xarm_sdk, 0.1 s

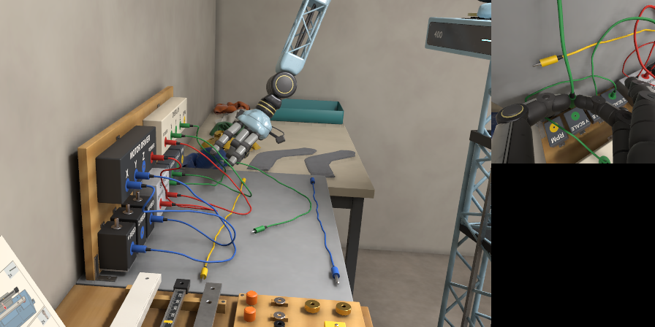R 647 -308 71, 57 21 -79, 34 82 46, 5, tips 0 -16 158, 30 95 177, 0 12 162, -30 94 176. Base. Camera 880 1143 529, -18 -94 -30, -98 18 4
arm.set_servo_cartesian([647.3, -307.8, 71.3, 149.6, 23.2, 144.4])
arm.set_gripper_position(26)
arm.move_thumb(0.0, -16.2, 158.2)
arm.move_index(30.3, 94.6, 176.6)
arm.move_middle(0.0, 11.8, 161.6)
arm.move_ring(-30.3, 94.1, 176.1)
base.move(0.0, 0.0, 0.0)

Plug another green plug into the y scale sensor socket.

arm.set_servo_cartesian([676.3, -311.5, 63.6, 147.1, 23.2, 145.9])
arm.set_gripper_position(0)
arm.move_thumb(0.0, 7.4, 141.0)
arm.move_index(30.3, 95.2, 176.2)
arm.move_middle(0.0, -25.5, 129.4)
arm.move_ring(-30.3, 93.7, 176.5)
